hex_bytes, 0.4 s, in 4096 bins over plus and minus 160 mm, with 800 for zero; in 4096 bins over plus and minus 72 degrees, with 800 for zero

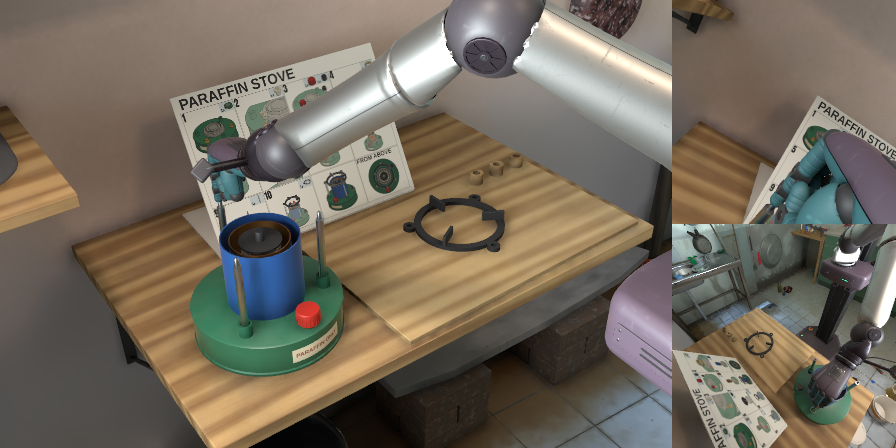R -204 660 1072, -26 93 25, -46 -35 82, 0, tips 21 44 80, 17 49 125, 6 43 74, -10 40 66, -22 39 60. Base. Camera 868, -2 56 83, 100 4 0

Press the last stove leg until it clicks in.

82B8B463D800800800FFF8008008008027EE7FD800800800800800800800800800800800800
